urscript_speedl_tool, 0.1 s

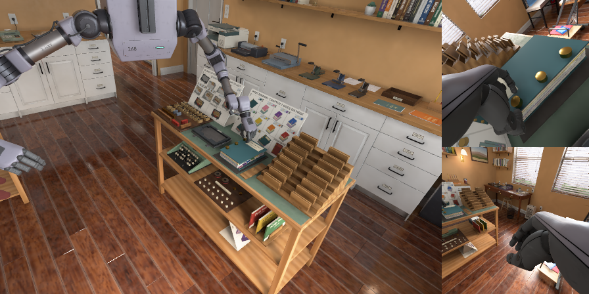R -546 559 651, 33 85 41, 90 -15 -42, 14, tips 15 32 125, 22 62 125, 5 61 126, -11 40 66, -27 37 60. L 214 813 1281, -1 100 1, -47 -1 88, 20, tips 15 -22 109, 23 -70 109, 5 -43 74, -11 -40 65, -27 -38 59. Base. Camera 867, 5 56 82, 100 -8 0

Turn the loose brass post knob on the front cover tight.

speedl(in_tool([0.000, 0.000, 0.000, 0.00, 0.00, 0.00]), a=5) # right
rq_move(218) # right
set_thumb([0.000, 0.000, 0.000]) # right
set_index([0.000, 0.000, 0.000]) # right
set_middle([0.000, 0.000, 0.000]) # right
set_ring([0.000, 0.000, 0.000]) # right
set_little([0.000, 0.000, 0.000]) # right
speedl(in_tool([0.000, -0.002, 0.004, -0.04, -0.03, -1.18]), a=5) # left
rq_move(203) # left
set_thumb([0.000, 0.000, 0.000]) # left
set_index([0.000, 0.000, 0.000]) # left
set_middle([0.000, 0.000, 0.000]) # left
set_ring([0.000, 0.000, 0.000]) # left
set_little([0.000, 0.000, 0.000]) # left
set_base([0.000, 0.000, 0.00])
